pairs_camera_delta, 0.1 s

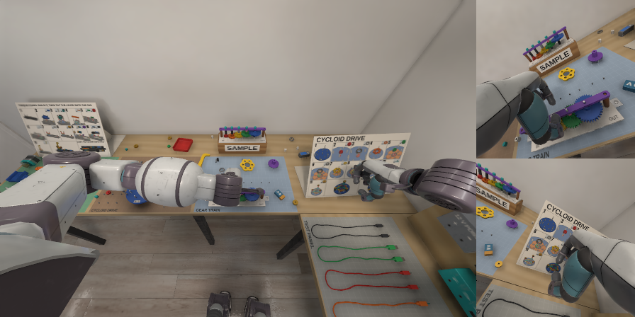R 425 105 562, 0 64 77, 14 -76 64, 11, tips 24 36 133, 26 80 135, 9 54 93. L -12 138 708, 4 63 77, 9 77 -63, 13, tips 24 -34 133, 26 -80 135, 9 -55 85. Base. Head 9 50. Camera 710, 0 -64 -76

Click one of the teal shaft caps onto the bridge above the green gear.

R: position x=+0 y=+0 z=+0 grip=+1 thumb thumb_x=+0 thumb_y=+0 thumb_z=+0 index index_x=+0 index_y=+0 index_z=+0 middle middle_x=+0 middle_y=+0 middle_z=+0 | L: position x=-13 y=-32 z=-11 rotation rx=-0.5 ry=+2.5 rz=+3.8 grip=-1 thumb thumb_x=+0 thumb_y=-1 thumb_z=+0 index index_x=+0 index_y=-1 index_z=+0 middle middle_x=+0 middle_y=+0 middle_z=+7 | base forward=+0 left=+0 turn_left=+0.0
